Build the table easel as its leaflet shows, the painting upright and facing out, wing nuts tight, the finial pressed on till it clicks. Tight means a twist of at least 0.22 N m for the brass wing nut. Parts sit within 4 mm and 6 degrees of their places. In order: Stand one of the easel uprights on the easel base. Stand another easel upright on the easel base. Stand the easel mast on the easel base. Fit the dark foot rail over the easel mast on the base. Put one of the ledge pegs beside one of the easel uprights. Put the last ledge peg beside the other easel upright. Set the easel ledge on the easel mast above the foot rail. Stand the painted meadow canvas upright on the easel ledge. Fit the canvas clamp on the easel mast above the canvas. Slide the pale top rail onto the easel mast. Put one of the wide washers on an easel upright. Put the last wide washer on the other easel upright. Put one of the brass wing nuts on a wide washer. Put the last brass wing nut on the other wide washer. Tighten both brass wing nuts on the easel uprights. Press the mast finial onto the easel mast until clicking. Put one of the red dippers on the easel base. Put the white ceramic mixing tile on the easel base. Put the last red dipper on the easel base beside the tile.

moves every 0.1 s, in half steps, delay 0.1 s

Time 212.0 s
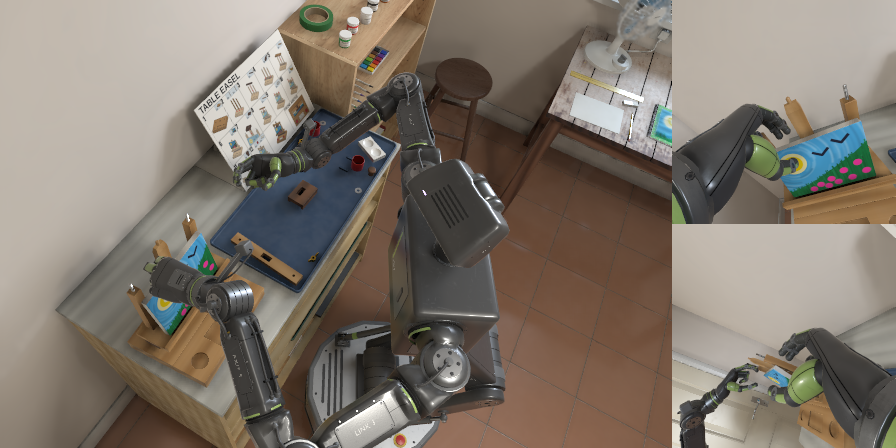C557 R469747434472477407404506527050t515514624i523579625m506579625r490540566l479539560e567736509 L437741365474591531589536471040t515480625i524426626m506426625r490460566l478461559e502729276

L568498493500502500500
L564498494
L548498496
L532498498
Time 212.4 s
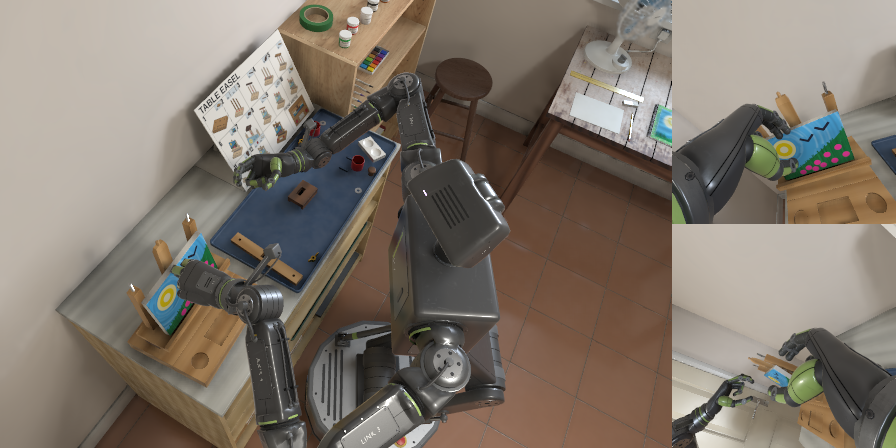C557 R469747434472477407404506527050t515514624i523579625m506579625r490540566l479539560e567736508 L450741364474591532588536470040t515480625i524426626m506426625r490460566l478461559e505730271

L518498498
L506498497502500498500
hold
hold
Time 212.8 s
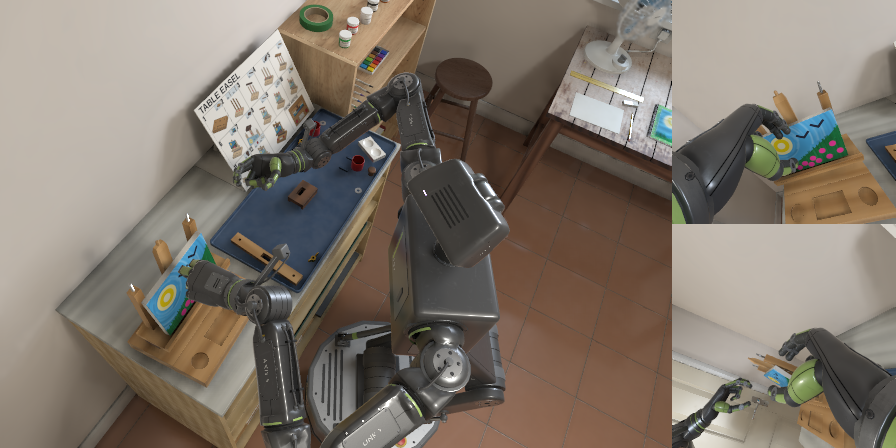C557 R469747434472477407404506527050t515514624i523579625m506579625r490540566l479539560e567736508 L452741364475591532589535470040t515480625i524426626m506426625r490460566l478461559e506730271

B499499499
B495495492
L504498499 B488487479
B479478463
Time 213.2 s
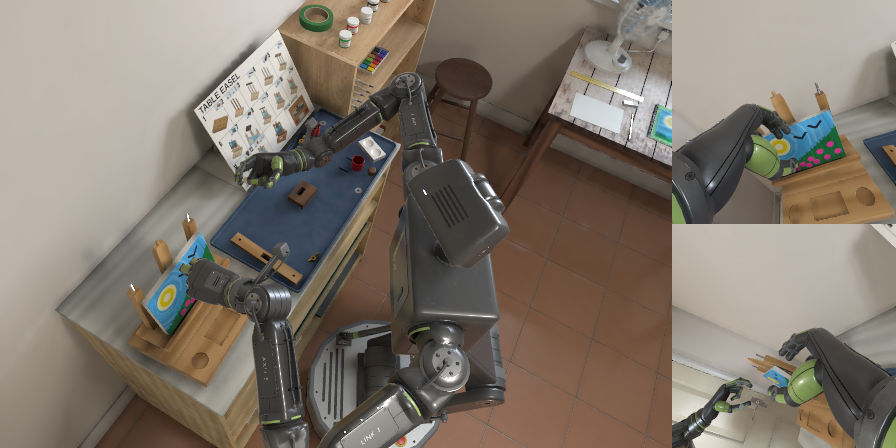C557 R472747439469477408405506530050t515514624i523579625m506579625r490540566l479539560e573736511 L453741369476591533588535468040t515480625i524426626m506426625r490460566l478461559e505730275

B471469450
B465463440
B460460433
B458459430
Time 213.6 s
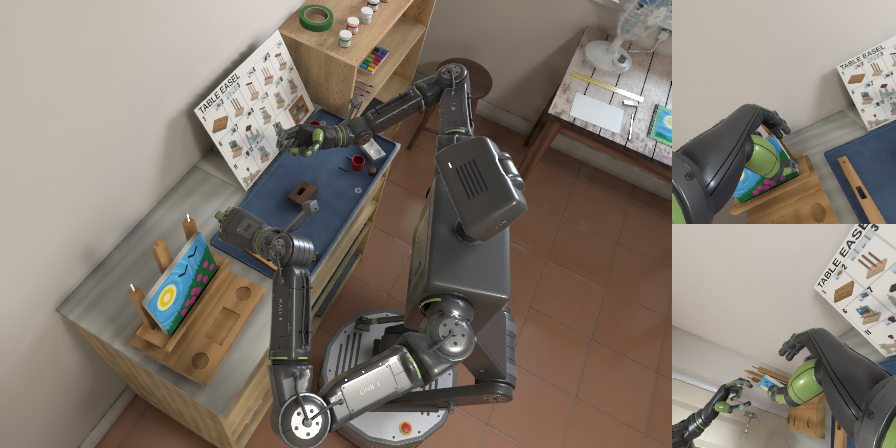C557 R502747473454477415412506547050t515514624i523579625m506579625r490540566l479539560e614736525 L472741408482591537581535452040t515480625i524426626m506426625r490460566l478461559e505729305

B459459431
B462462436
L495500493500500500500 B466466442
L497500494 B473473453
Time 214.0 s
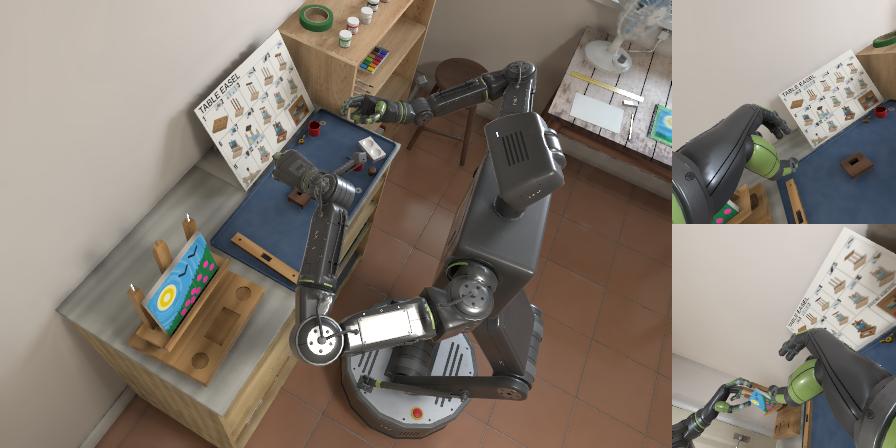C557 R542747502438477425423506563050t515514624i523579625m506579625r490540566l479539560e660736531 L499741445489591539570535437040t515480625i524426626m506426625r490460566l478461559e511730337

B481480467
B490488481
hold
hold
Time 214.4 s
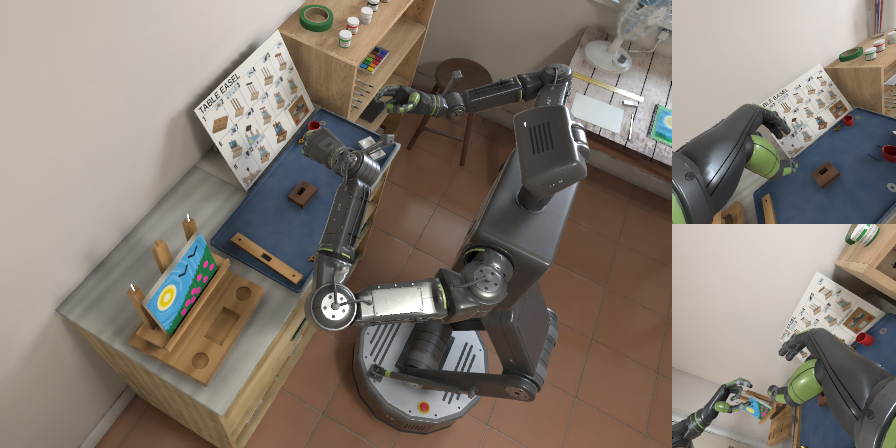C557 R557746510433477430427505568050t515514624i523579625m506579625r490540566l479539560e676736531 L510740455492591540565535433040t515480625i524426626m506426625r490460566l478461559e514730347

hold
hold
hold
hold
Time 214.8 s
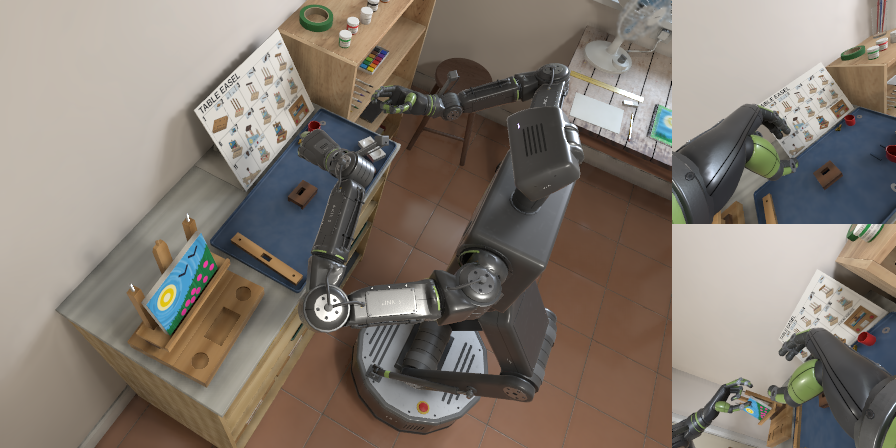C557 R555747510433477430427506568050t515514624i523579625m506579625r490540566l479539560e676736531 L508741455492591540565535433040t515480625i524426626m506426625r490460566l478461559e513729347

hold
hold
hold
hold
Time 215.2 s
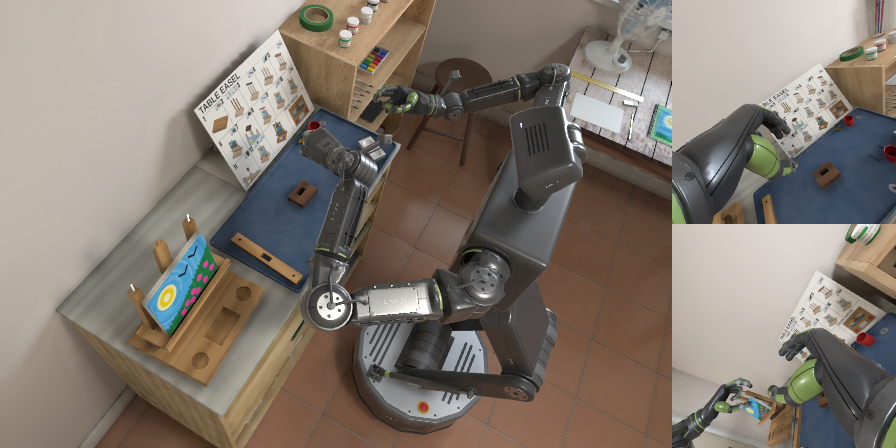C557 R555747510433477430427506568050t515514624i523579625m506579625r490540566l479539560e676736531 L508741455492591540565535433040t515480625i524426626m506426625r490460566l478461559e514730348

L504496499502492498500t500509500i500491500m500491500
L508492503501482496500t500521500i500479500m500479500
L511492507501474494500t500521500i500479500m500479500
L511494509501470492500i500487499
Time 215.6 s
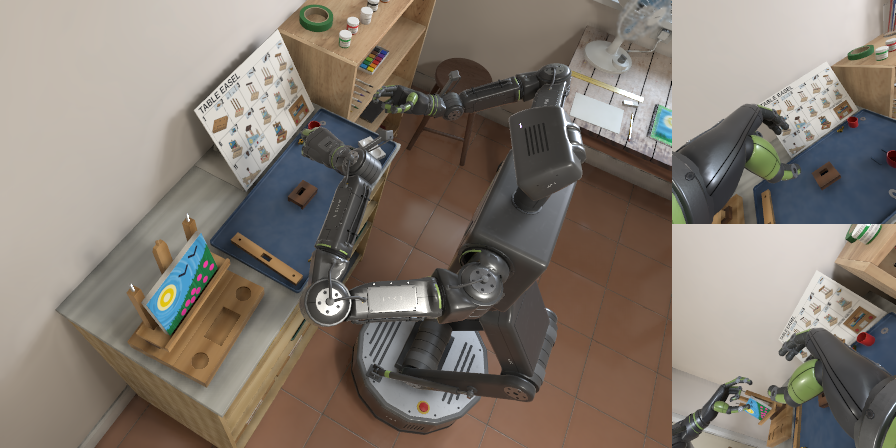C557 R555747510433477430427506568050t515514624i523579625m506579625r490540566l479539560e676736531 L509740456490591540574533442076t515498625i524407626m506407626r490460566l478461559e513728352

L509496509501468492500
L509496509501466492500
L509498509503464494500
L509502509501464494500
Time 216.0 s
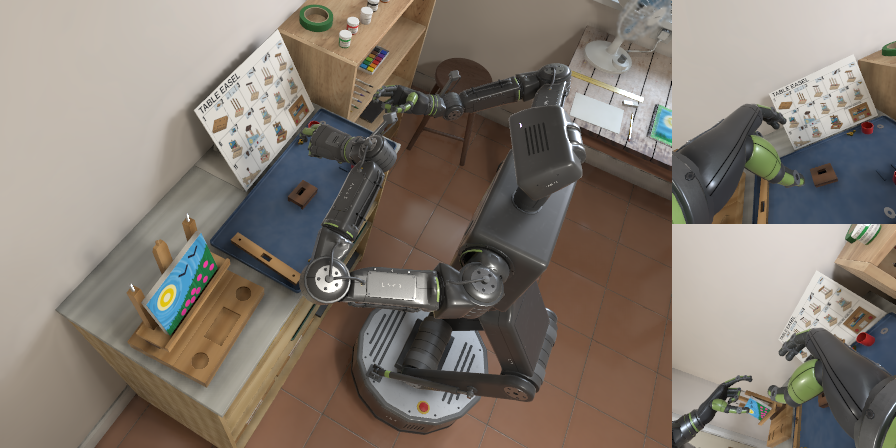C557 R555747510433477430427506568050t515514624i523579625m506579625r490540566l479539560e676736531 L511740459486591538588529463086t515504625i524403625m506403626r490460566l478461559e513725363

L507504507501466494500e505484550
L507506507501466496500e507484550
L505512507501466496500e509490553
L505516509503466496500e510486549
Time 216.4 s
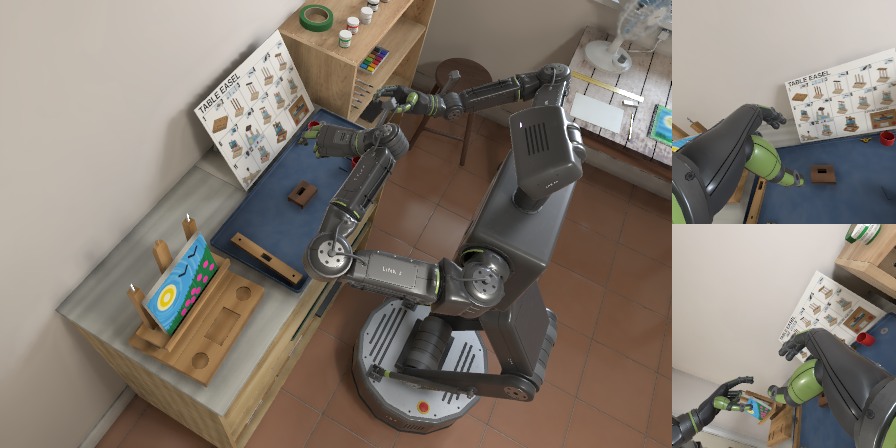C557 R555747510433477430427506568050t515514624i523579625m506579625r490540566l479539560e676736531 L512742461480592534596525488086t515504625i524403625m506403626r490460566l478461559e514722374

L503520510504466497500e514476547
L501524508504464497500e516476546
L501530506504466497500e516482544
L501538508504466497500e516488544
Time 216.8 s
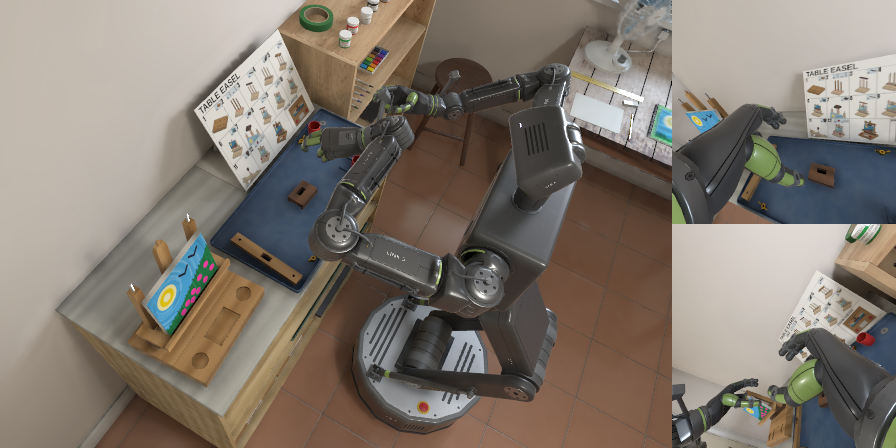C557 R555747510433477430427506568050t515514624i523579625m506579625r490540566l479539560e676736531 L512748464473591531596523515086t515504625i524403625m506403626r490460566l478461559e517718384

L499542508506466497500e516494542
L497548508505466495500e518498544
L495554509507466495500e518500542
L495560509508466497500e520500544
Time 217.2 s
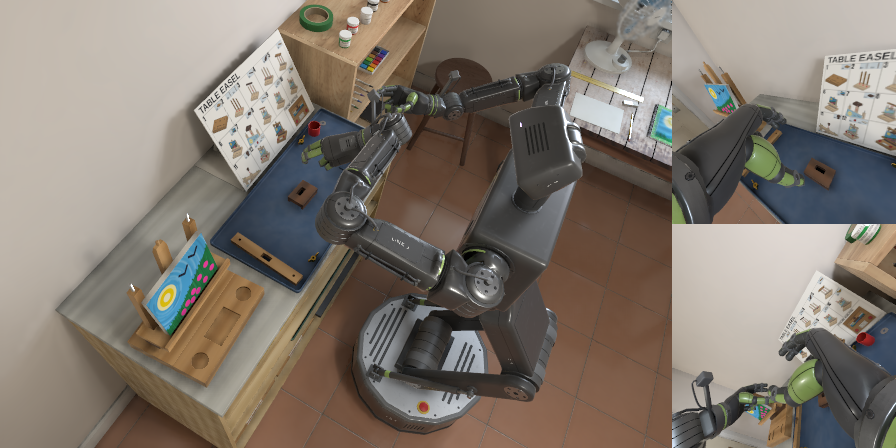C557 R555747510433477430427506568050t515514624i523579625m506579625r490540566l479539560e676736531 L511759466468591527589519541086t515504625i524403625m506403626r490460566l478461559e521717394

L495566509507468495500e522504545
L493570509509468495500e518524542
L493576509511466494500e513546539
L493580511511468492500
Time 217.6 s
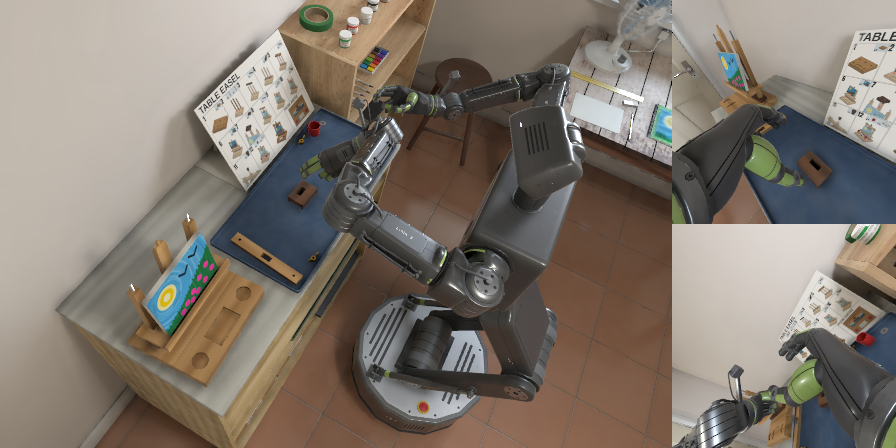C557 R555747510433477430427506568050t515514624i523579625m506579625r490540566l479539560e676736531 L510775469464590524576513564086t515504625i524403625m506403626r490460566l478461559e524722403

L494582513511470492500e512582533
Re502504500 L493582511511470492500e513604524
L495572509509474493500e517594520
L495560505507480495500
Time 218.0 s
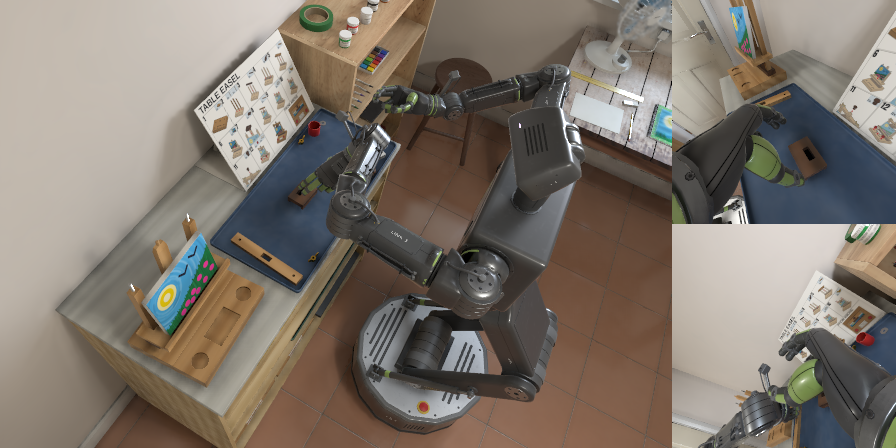C557 R555747510433477430427506568050t515514624i523579625m506579625r490540566l479539560e676737531 L508793472465591523560503580086t515504625i524403625m506403626r490460566l478461559e527741408

L496542503506486497500
L498526502506490497500
L500510500
L502502498
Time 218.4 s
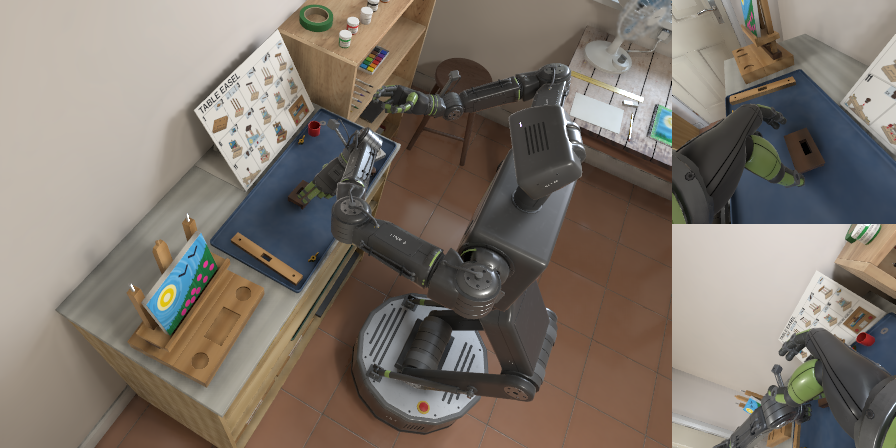C557 R555747510433477430427506568050t515514624i523579625m506579625r490540566l479539560e676736531 L507801473464591523554500584086t515504625i524403625m506403626r490460566l478461559e529747410

hold
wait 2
L490510501e507516505
L481524507498500500500e513526506
L477528507e516526514
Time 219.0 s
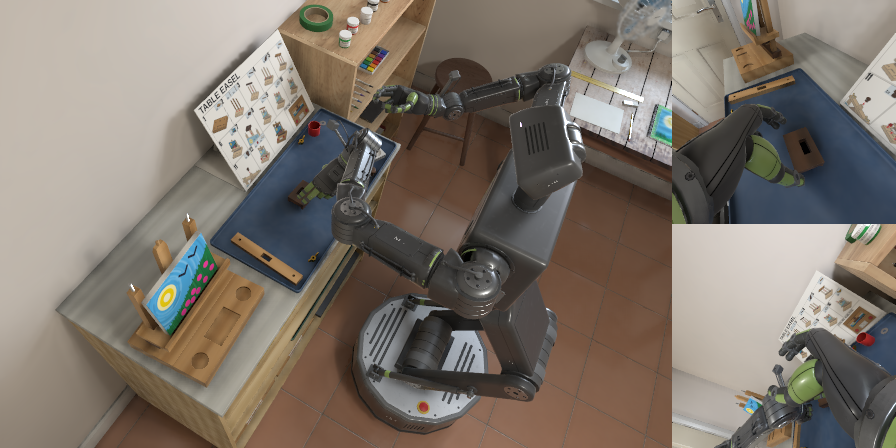C557 R555747510433477430427506568050t515514624i523579625m506579625r490540566l479539560e676736531 L506803473465591523554500584086t515504625i524403625m506403626r490460566l478461559e530750410

L479526507e513516510
L484518504500500500500
L490512501
hold
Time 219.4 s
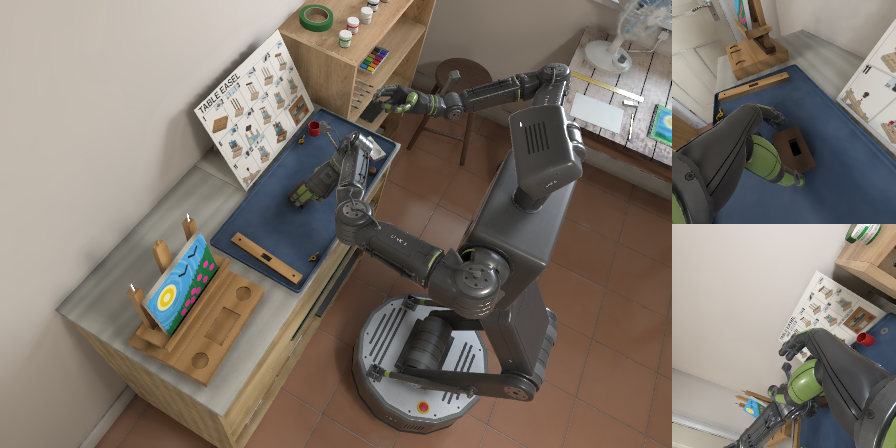C557 R555747510433477430427506568050t515514624i523579625m506579625r490540566l479539560e676736531 L501808475465591522554501584086t515504625i524403625m506403626r490460566l478461559e532752412

hold
hold
hold
hold
L499504496
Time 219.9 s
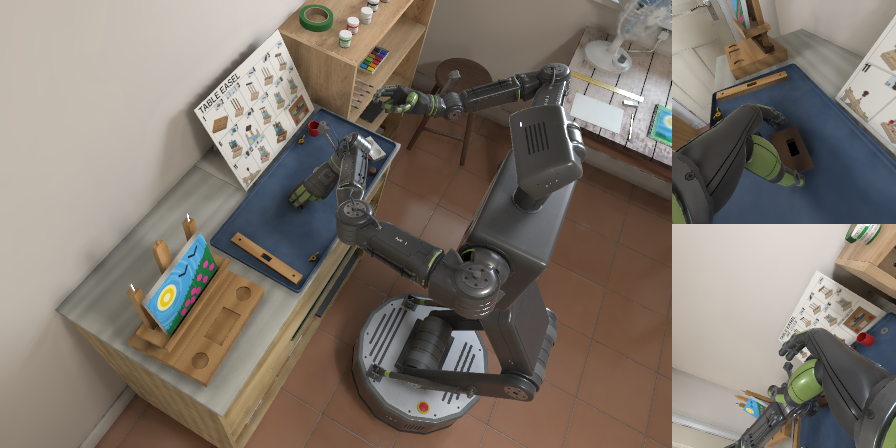C557 R555747510433477430427506568050t515514624i523579625m506579625r490540566l479539560e676736531 L501809475465591522554501584086t515504625i524403625m506403626r490460566l478461559e532752412

L499512496
L499516496e508522503
L500514498e510526503
hold
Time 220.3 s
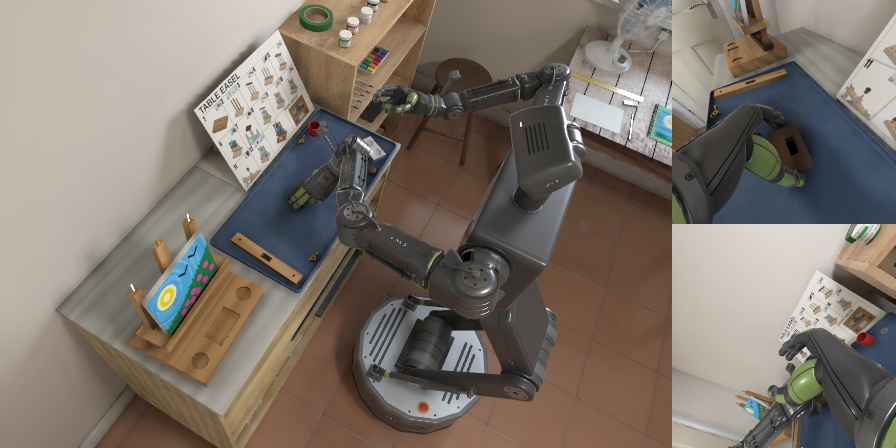C557 R555747510433477430427506568050t515514624i523579625m506579625r490540566l479539560e676736531 L500812475465591522554501584086t515504625i524403625m506403626r490460566l478461559e533756412

L502500498
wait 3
Lt501497500i497504500m498506500
Lt502489501i498507501m498507500
Lt501487502i500507501m497504501
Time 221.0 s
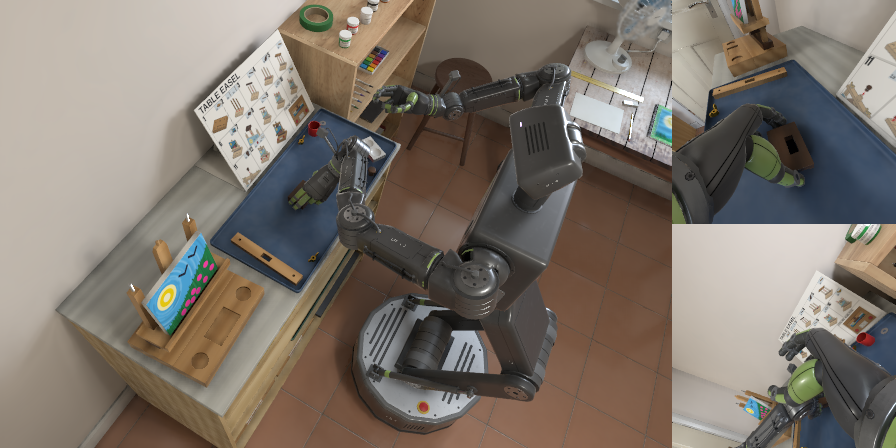C557 R555747510433477430427506568050t515514624i523579625m506579625r490540566l479539560e676736531 L501812475465591522554501584081t515501625i522405625m505406626r490460566l478461559e533756412

Lt500488502i502507501m498507500
Lt499487501i502507501m498507500
Lt498487501
Lt497487501
hold
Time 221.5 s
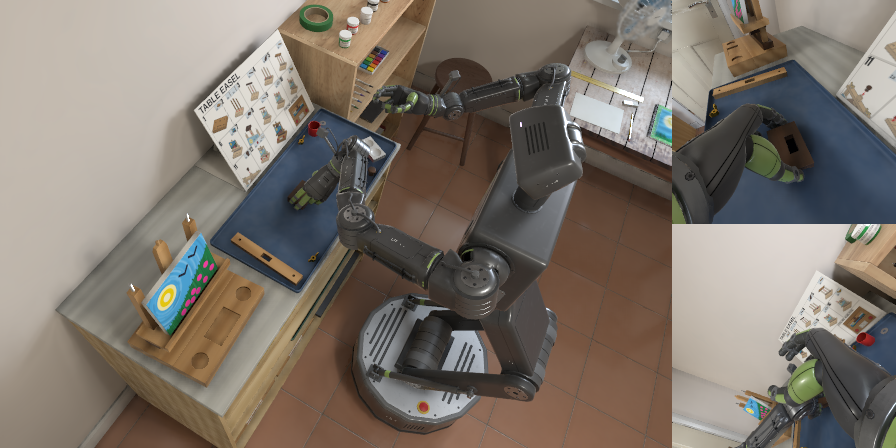C557 R555747510433477430427506568050t515514624i523579625m506579625r490540566l479539560e676736531 L501812475465591522554501584076t515498626i524407626m502407626r490460566l478461559e533756412

hold
L501486496
L501472496
L500460498
L500454498
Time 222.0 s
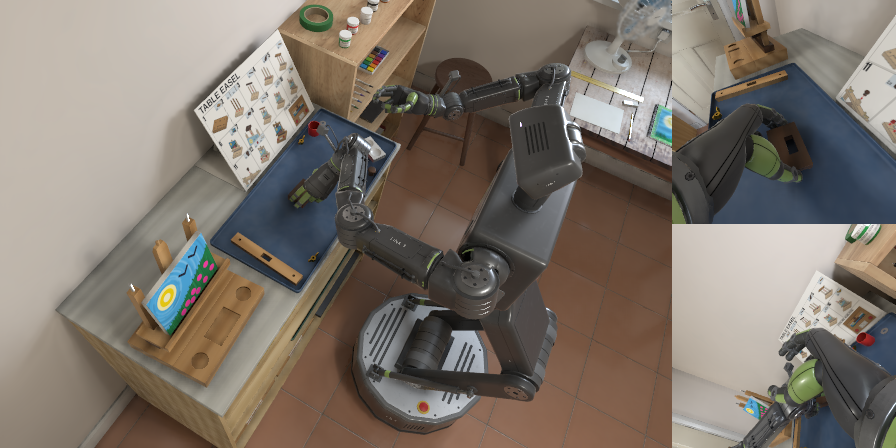C557 R555747510433477430427506568050t515514624i523579625m506579625r490540566l479539560e676736531 L501807475465591522554500584076t513498626i524408626m502407626r490460566l478461559e532754411

L499458496
L501470496
L502484498
hold
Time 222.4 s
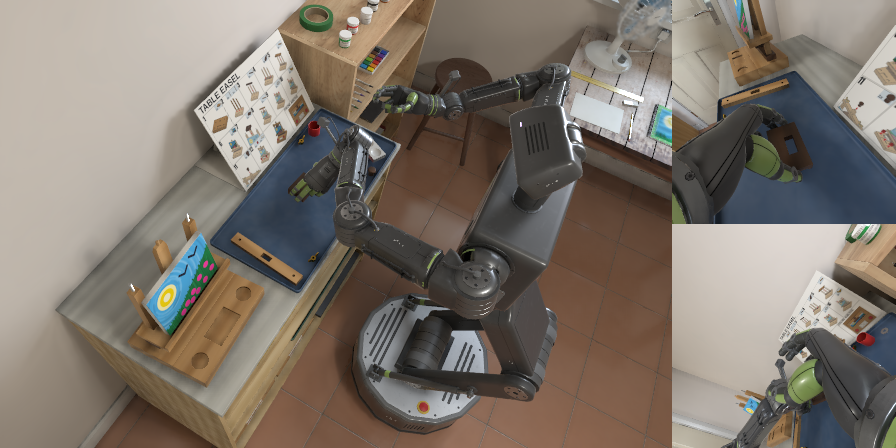C557 R555747510433477430427506568050t515514624i523579625m506579625r490540566l479539560e676736531 L501801475465591522554501584076t513498626i524408626m502407626r490460566l478461559e531751411

hold
hold
hold
L489478479500498500500
L477456463e470472468
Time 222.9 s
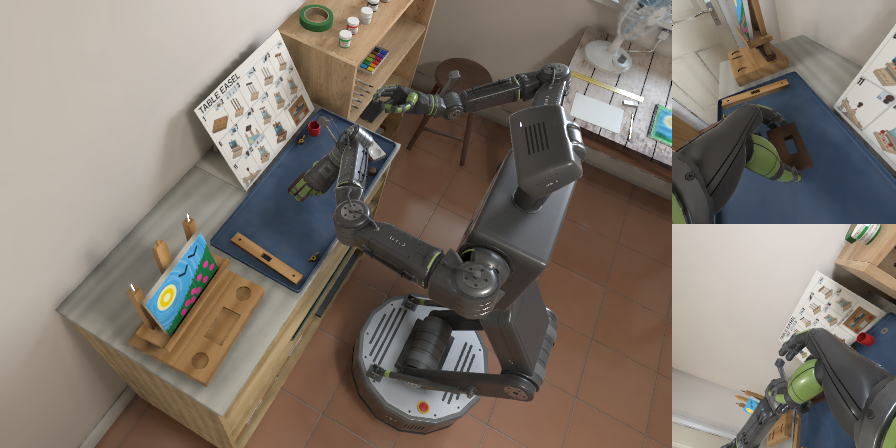C557 R555747510433477430427506568050t515514624i523579625m506579625r490540566l479539560e676736531 L500799473465591522553501585076t513498626i524408626m502407626r490460566l478461559e530751410

L469440448
L464432440502500500500
L461426433502498500500e460460441
L461426431e464444442
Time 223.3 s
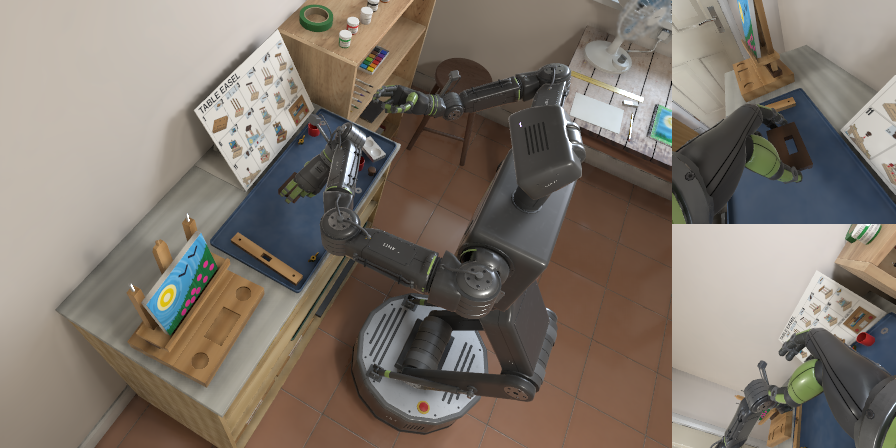C557 R555747510433477430427506568050t515514624i523579625m506579625r490540566l479539560e676736531 L492785461465591522553500585076t513498626i524408626m502407626r490460566l478461559e520743397

L461424431500496498500e468434440
L461428431e476440443
L461428431498496500500e482444440
L460428427e487440435
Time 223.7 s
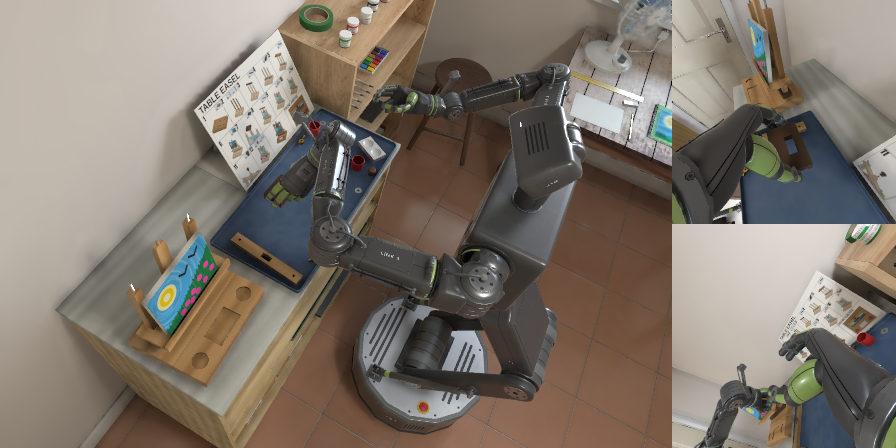C557 R555747510433477430427506568050t515514624i523579625m506579625r490540566l479539560e676736531 L483769446464591521551500586076t513498626i524408626m502407626r490460566l478461559e515729383

L460432427498496500500e494436438
L458432425e502426437
L458430427500496500500e510420438
L458434425500496498500e518422441
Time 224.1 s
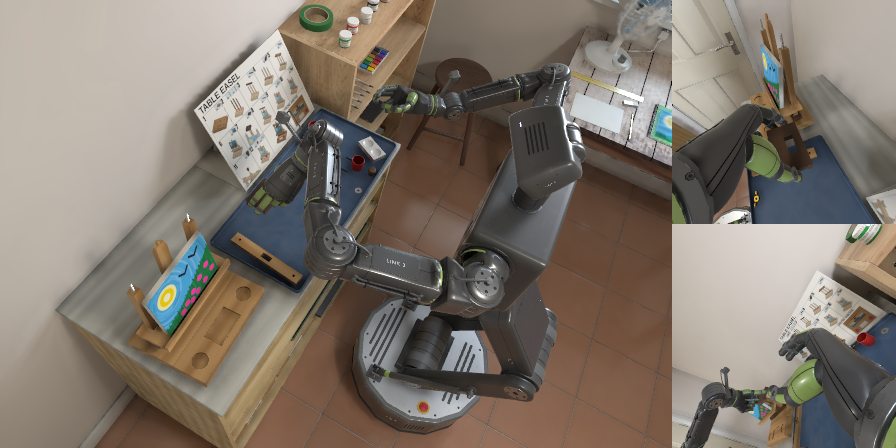C557 R555747510433477430427506568050t515514624i523579625m506579625r490540566l479539560e676736531 L474754430464591520548500587076t513498626i524408626m502407626r490460566l478461559e515713368

L456434423498496498500e523428445
L454436423498496500500e519452447
L454440423500496502500e512476450
L451440422500496500500e510486452
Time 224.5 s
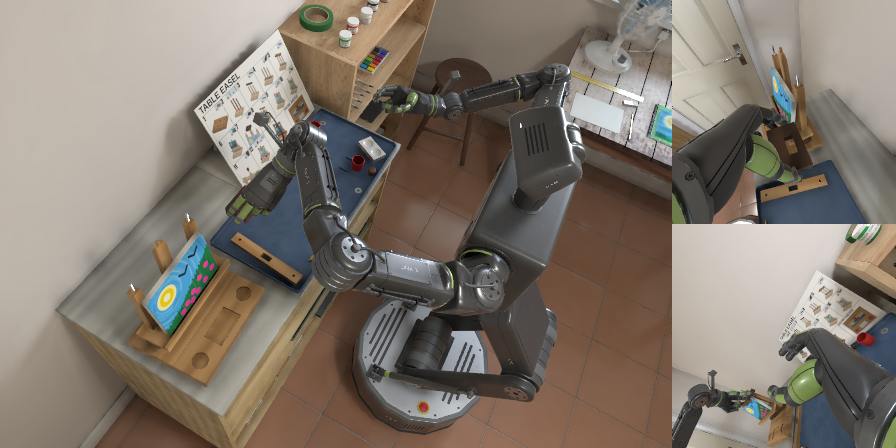C557 R555747510433477430427506568050t515514624i523579625m506579625r490540566l479539560e676736531 L464741413464591519546500589076t513498626i524408626m502407626r490460566l478461559e519702356

L449442422500496502500e509488459
L447444422500496502500e509492462
L444446425500496502500e508494471
L442450427503496504500e507494479
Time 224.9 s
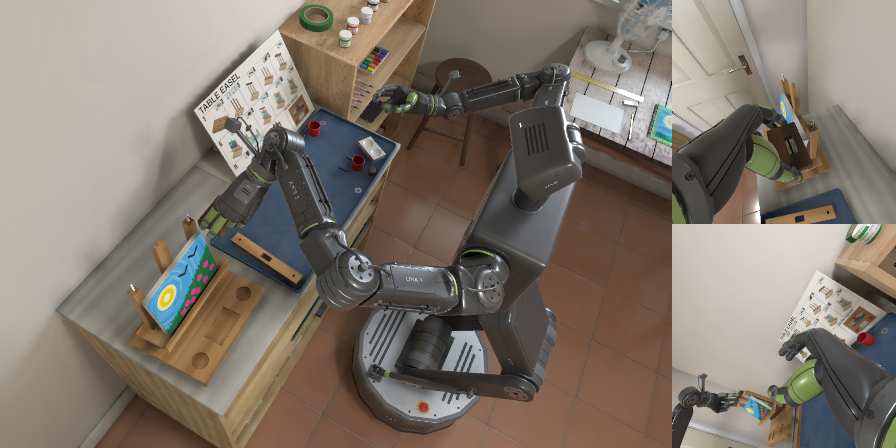C557 R555747510433477430427506568050t515514624i523579625m506579625r490540566l479539560e676736531 L452729396463591518544500590076t513498626i524408626m502407626r490460566l478461559e521700347

L442452427
L442454429503498504500
L448462440503498504500
L457472451503498504500
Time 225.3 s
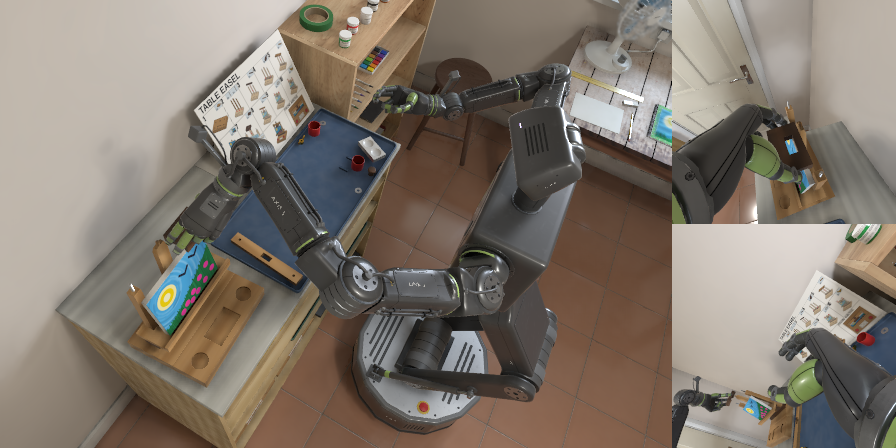C557 R555747510433477430427506568050t515514624i523579625m506579625r490540566l479539560e676736531 L440719381461590520542499591076t513498626i524408626m502407626r490460566l478461559e522699345

L472480467503498504500
L481486478
hold
L499496496500500502500
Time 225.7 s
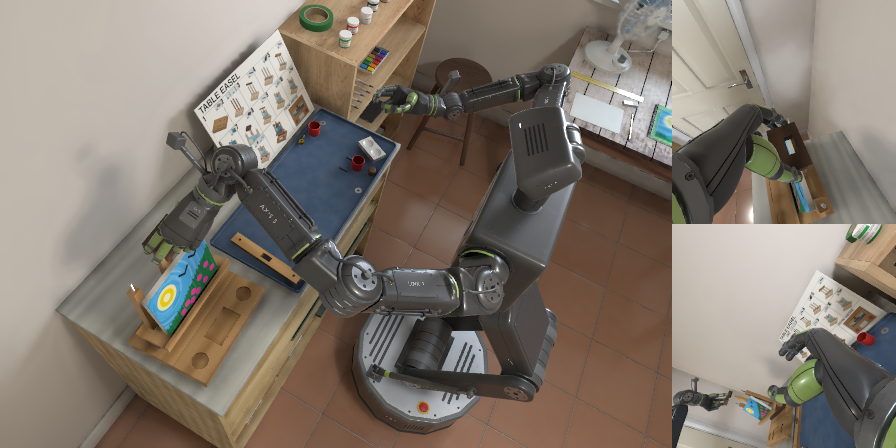C557 R555747510433477430427506568050t515514624i523579625m506579625r490540566l479539560e676736531 L435717376460589520542498591076t513498626i524408626m502407626r490460566l478461559e522699345

hold
hold
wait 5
L504500501
hold
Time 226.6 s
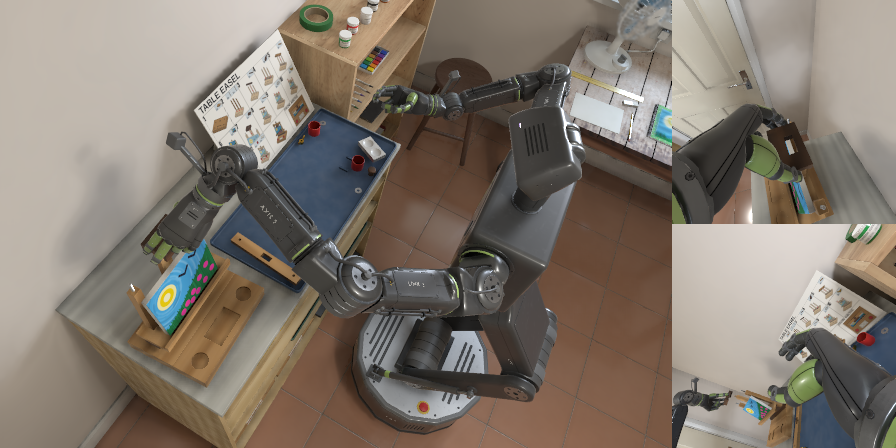C557 R555747510433477430427506568050t515514624i523579625m506579625r490540566l479539560e676736531 L435717376459589520542498591076t513498626i524408626m502407626r490460566l478461559e522700345

hold
hold
L488506502
L476516505502502498500
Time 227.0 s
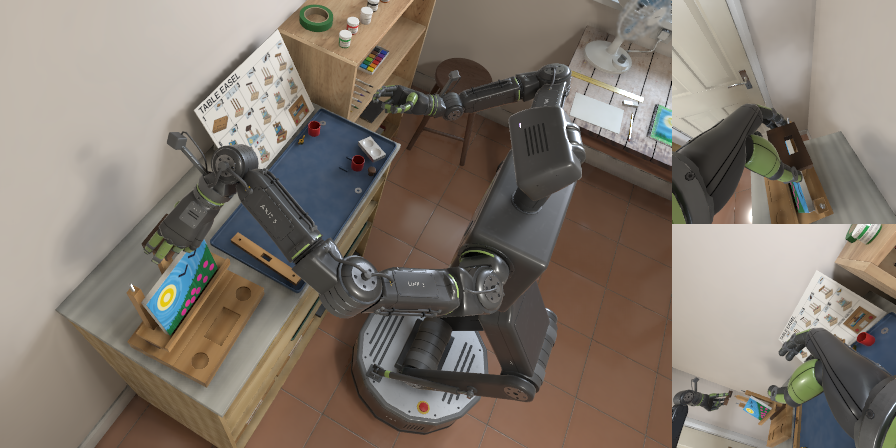C557 R555747510433477430427506568050t515514624i523579625m506579625r490540566l479539560e676736531 L434717376459589520542498591076t513498626i524408626m502407626r490460566l478461559e522700346

L478520505
L486520504
L494520501500500500500e498504502
L500520498
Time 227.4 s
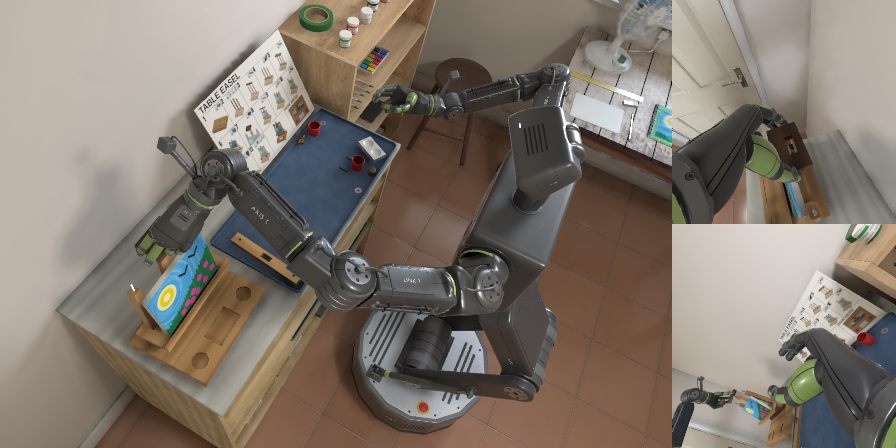C557 R555747510433477430427506568050t515514624i523579625m506579625r490540566l479539560e676736531 L430723378461589521542497591076t513498626i524408626m502407626r490460566l478461559e520702348

L504520497
L502520498
L502518500
L502516500
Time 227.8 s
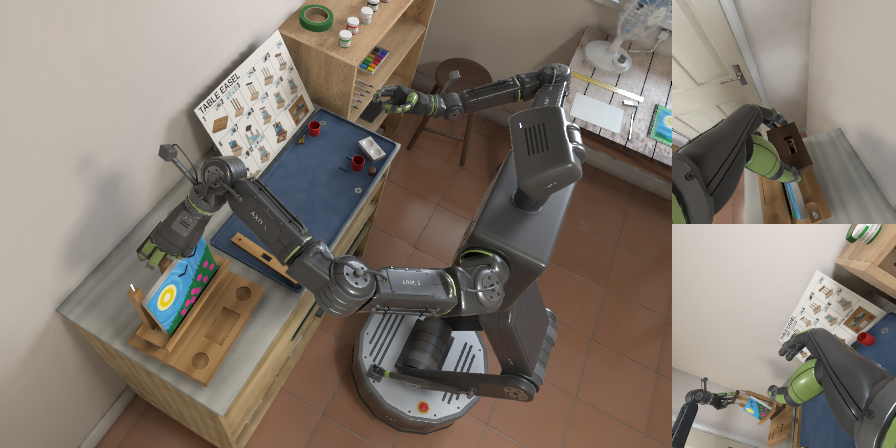C557 R555747510433477430427506568050t515514624i523579625m506579625r490540566l479539560e676736531 L430728378461589521542497591076t513498626i524408626m502407626r490460566l478461559e520704347

L502508498
hold
hold
L504518497
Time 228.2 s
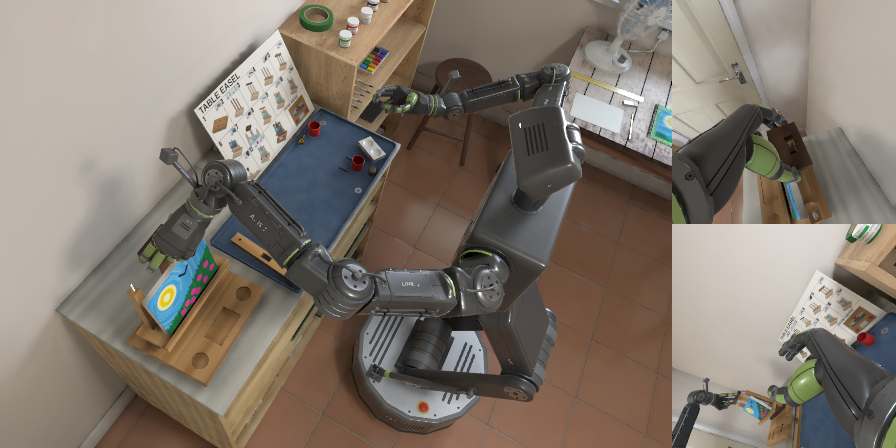C557 R555747510433477430427506568050t515514624i523579625m506579625r490540566l479539560e676736531 L430729378460589521542497591076t513498626i524408626m502407626r490460566l478461559e520704346

L502540500
L500548498
L502544498
L504540497502500500500
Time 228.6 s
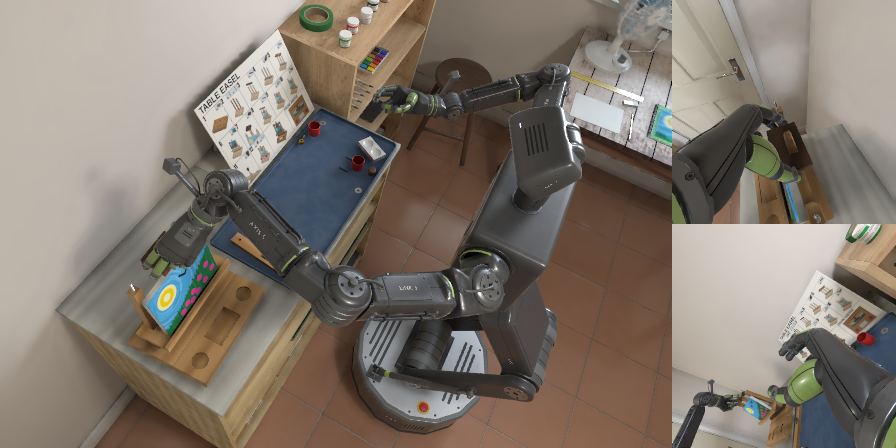C557 R555747510433477430427506568050t515514624i523579625m506579625r490540566l479539560e676736531 L430739377461589521542497591076t513498626i524408626m502407626r490460566l478461559e519709343

L504534499e499508494
L502528498
L502520500
hold
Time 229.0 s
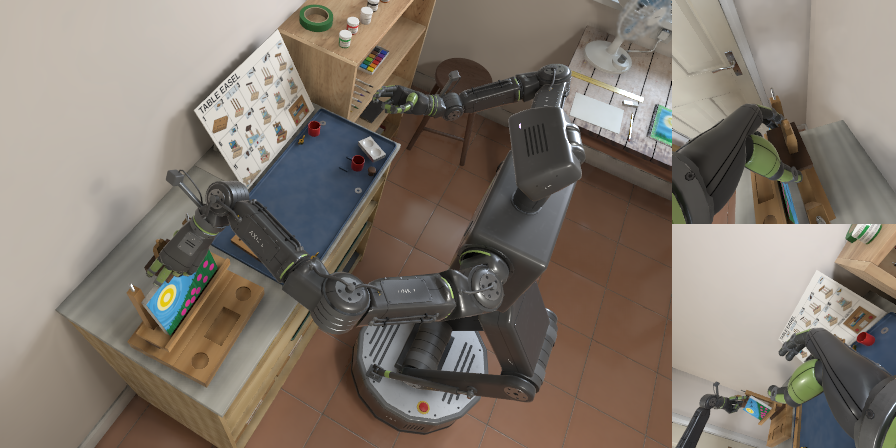C557 R555747510433477430427506568050t515514624i523579625m506579625r490540566l479539560e676736531 L430745378460589522542497591076t513498626i524408626m502407626r490460566l478461559e519710342

L502506500m500504500
hold
hold
L502506498t500491501i500505501m499504501
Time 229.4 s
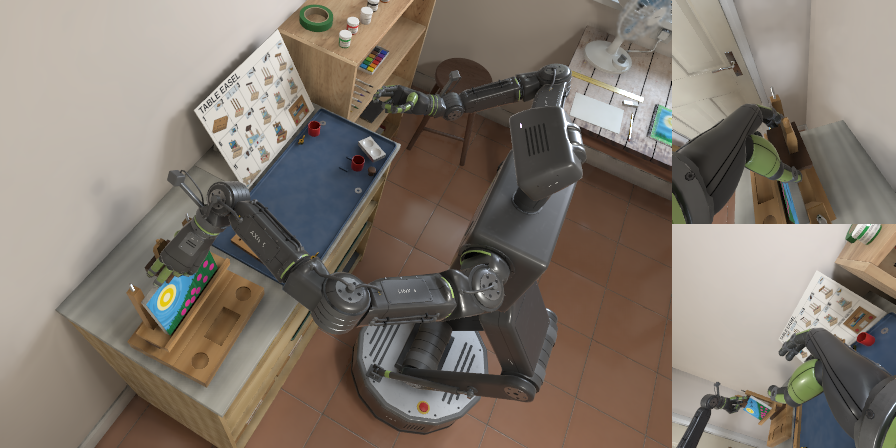C557 R555747510433477430427506568050t515514624i523579625m506579625r490540566l479539560e676736531 L430745378460589521542498591076t513498626i524407626m503406625r490460566l478461559e518710342

Lt500497500i500502500m500501500
Lt500501500i500499500m500499500
Lt500503500i500498500m500498500
Lt500502500i500498500
hold
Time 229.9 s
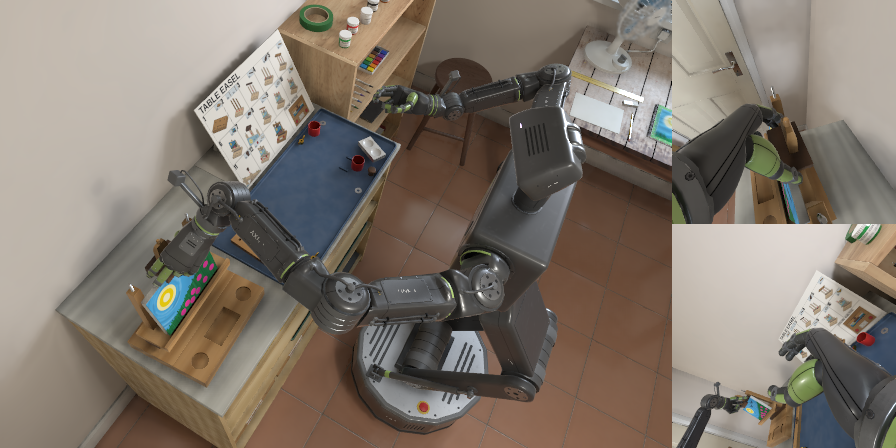C557 R555747510433477430427506568050t515514624i523579625m506579625r490540566l479539560e676737531 L430745378460589521542498591081t512501626i525405626m504405625r490460566l478461559e518711342

L501502496t500498500
L505494493m498498501
L509482491t500498500
L515468490
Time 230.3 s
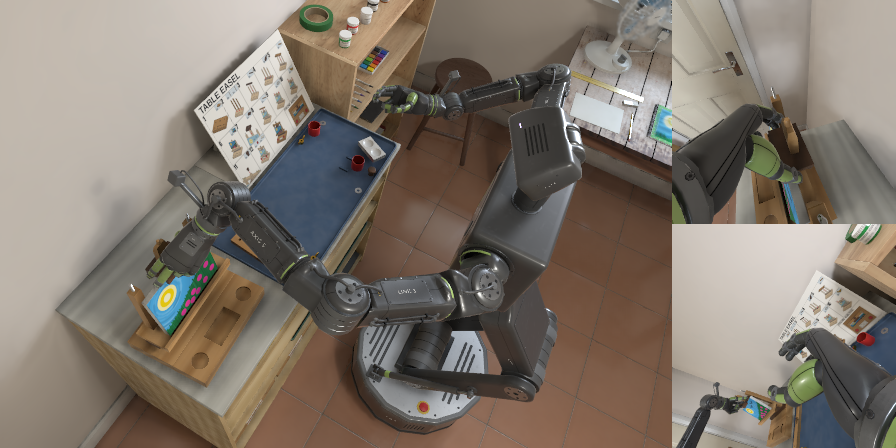C557 R555747510433477430427506568050t515514624i523579625m506579625r490540566l479539560e676737531 L431744377460589521542497591080t513499626i525404626m502403626r490460566l478461559e519710341

L521458489
L521460489t501504500i500497500m502497500
L515472492t502506499i499496499m503497499
L507484495t502506498m503498499
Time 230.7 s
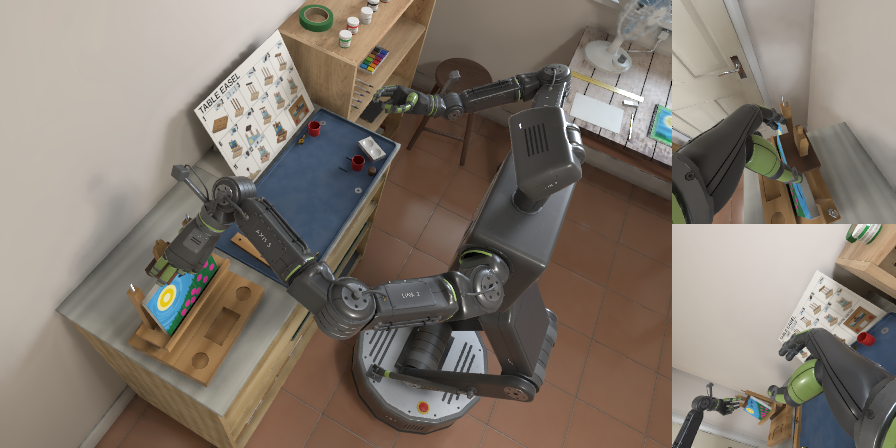C557 R555747510433477430427506568050t515514624i523579625m506579625r490540566l479539560e676736531 L434736375460589522542497591086t514502626i524402626m504400626r490460566l478461559e521708338

Lt501504499
Li500499500m501500500
hold
L506500499500502498500t500495500i500507500m501506500
